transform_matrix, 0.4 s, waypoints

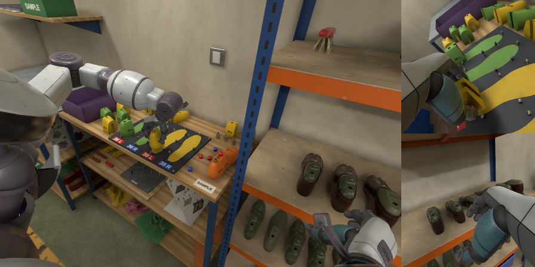R 689 -281 1082, 39 58 -72, 90 -38 19, 79, tips 21 8 153, 30 108 155, 6 108 154. L 544 442 929, 1 0 -100, 40 -92 0, 45, tips 21 -26 153, 30 -94 154, 6 -88 154. Base. Camera 268 -335 1514, 47 68 -57, 84 -54 4
right matrix: 0.159 0.905 0.395 0.689 0.724 -0.379 0.577 -0.281 0.671 0.194 -0.715 1.082; gripper: 0.079; thumb: 0.021 0.008 0.153; index: 0.030 0.108 0.155; middle: 0.006 0.108 0.154
left matrix: 0.917 0.399 0.007 0.544 0.399 -0.917 0.005 0.442 0.008 -0.001 -1.000 0.929; gripper: 0.045; thumb: 0.021 -0.026 0.153; index: 0.030 -0.094 0.154; middle: 0.006 -0.088 0.154
base: 0.000 0.000 0.000

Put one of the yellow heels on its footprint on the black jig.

right matrix: 0.160 0.905 0.394 0.689 0.724 -0.379 0.577 -0.281 0.671 0.193 -0.715 1.082; gripper: 0.080; thumb: 0.022 0.008 0.153
left matrix: 0.917 0.398 0.006 0.544 0.398 -0.917 0.004 0.442 0.008 -0.001 -1.000 0.909; gripper: 0.030; thumb: 0.027 -0.077 0.132; index: 0.029 -0.058 0.143; middle: 0.007 -0.069 0.147
